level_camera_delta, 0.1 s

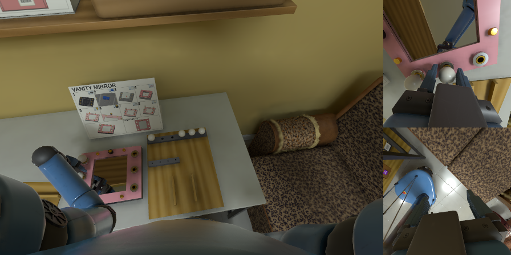R 511 767 -92, 0 100 0, 90 0 -44, 94. L -521 810 256, 0 100 0, -31 0 -95, 47. Base. Camera 884, 0 84 54, 100 0 0

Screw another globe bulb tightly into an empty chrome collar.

R500500500 L500500500500454500500 B500500500
